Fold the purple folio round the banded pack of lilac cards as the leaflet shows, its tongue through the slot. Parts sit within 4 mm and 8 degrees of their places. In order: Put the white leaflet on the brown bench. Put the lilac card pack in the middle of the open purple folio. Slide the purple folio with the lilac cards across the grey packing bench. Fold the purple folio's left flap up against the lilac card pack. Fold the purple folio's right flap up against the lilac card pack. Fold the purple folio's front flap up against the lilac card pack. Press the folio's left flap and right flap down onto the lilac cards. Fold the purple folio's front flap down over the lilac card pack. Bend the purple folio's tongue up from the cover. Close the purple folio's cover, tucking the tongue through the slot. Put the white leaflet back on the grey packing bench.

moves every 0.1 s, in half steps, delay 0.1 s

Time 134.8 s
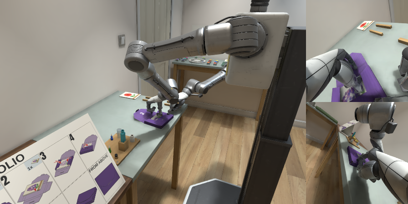C525 R537652536471593479424464445000t527586602i531619631m505543570r489541563e647589595 L505648528500600499586499449016t516472624i518427623m506453580r489457571e487544457

Ri500497501 L433454499486500480500t500499498
L412466502483502475500t500499499e485430487
L403478506485502474500e494436501
Ri500497502 L401488505485500474500
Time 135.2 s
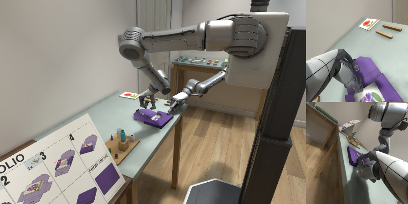C525 R537652536471593480424464445000t527586602i531619631m505543570r489541563e647589595 L493640528512599491585485449015t516471622i518427623m506453580r489457571e483530454

L406496507486500476500
Ri500496502 L432520506484500476500
Ri500497501 L461544501485502478500
Ri500496501 L488552499490502485500
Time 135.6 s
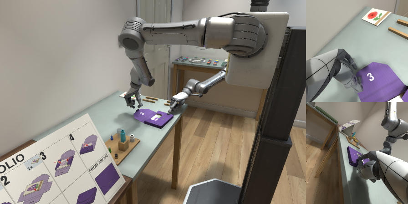C525 R537652536471593479424464445000t527586602i531619631m505543570r489541563e647589595 L475640529530593481580464451015t516471622i518427623m506453580r489457571e485524459

Ri500498501 L498542496497500493500e513540518
Ri500497501 L502522495
Ri500496501
Ri500497500
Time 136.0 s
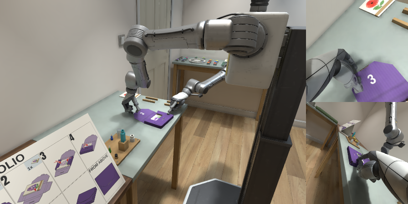C525 R537652536471593479424464445000t527586602i531619631m505543570r489541563e647589595 L474648529538590477576456453015t516471622i518427623m506453580r489457571e487531463

Ri500497501
Ri500497501 L503500496
R501502497 L509502491
R501504497 L519504484
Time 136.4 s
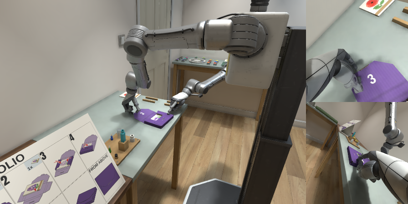C525 R537652536471593479424464446000t527586602i531619631m505543570r489541563e647589594 L474649529537590477576456453015t516471622i518427623m506453580r489457571e487531463

R501504497 L525502479
Ri500496502 L529496477
Ri500495502 L521484483501500502500
L513472489502500504500
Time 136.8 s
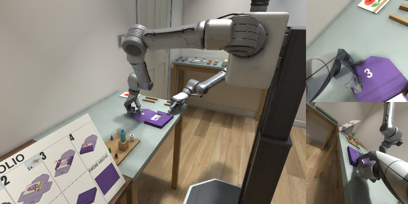C525 R537652536470593479424464446000t527586602i531620630m505543570r489541563e647589594 L479649526537590477577456453015t516471622i518427623m506453580r489457571e486530461

L513458489503500507500e491464486
Ri500495502 L518450487507500510500e490456483
L526446481509500514500e486458471
Ri499494502 L535448476509500514500
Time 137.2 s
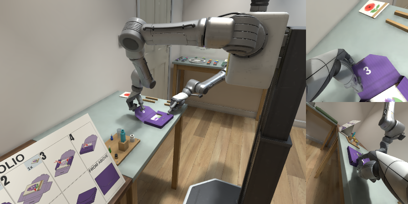C525 R537652536470593479424464446000t527586602i531620631m505543570r489541563e647589595 L481642524532592479579462452015t516471622i518427623m506453580r489457571e484523457

L543452473510500515500i500501500
L547456469510500515500
L552466466510500515500
Ri500494502 L556474464510500515500
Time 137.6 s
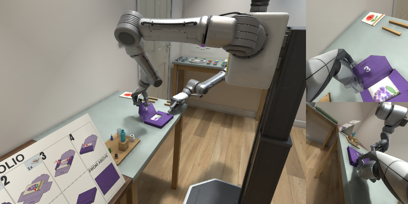C525 R537652536470593479424464446000t527586602i531619631m505543570r489541563e647589595 L489632520521597486582475449015t516471622i518427624m506453580r489457571e481518449

L558484463509500514500e494514478
L560492463508500512500e496522487
L558504463508500512500i500502500e498530492
L554512465508500512500e499540494
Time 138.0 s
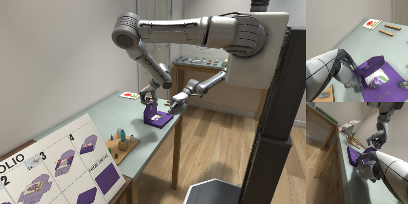C525 R537652536470593479424464446000t527586602i531619631m505543570r489541563e647589595 L500628513511599493585487448015t516471622i518427624m506453580r489457571e479520443

L547526469505500511500
L541538474504500509500e503568492
Ri499494502 L532546478505502506500e507584481
L523546483505500506500e508578480
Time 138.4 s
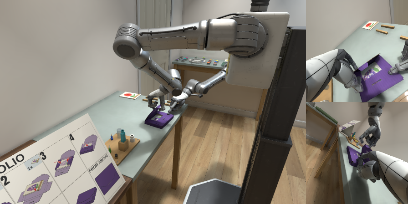C525 R537652536470593479424464446000t527586602i531619631m505543570r489541563e647589595 L509632507503600497585496448014t516471622i518428624m506453580r489457571e480530443

L515544489
L508538494501500502500
L505522496
R500504500
